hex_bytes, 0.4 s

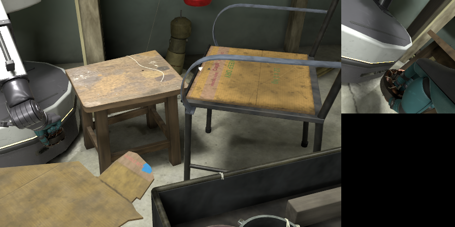R -425 712 989, -2 99 14, 3 -14 99, 16, tips 14 30 122, 23 61 122, 2 61 123, -8 29 64, -16 31 56. Camera 939, 0 53 85, 100 1 0

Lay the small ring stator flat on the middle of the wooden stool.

7729393937DB812A09FCD7ED7F57F78008008008057F47FB800800800800800800
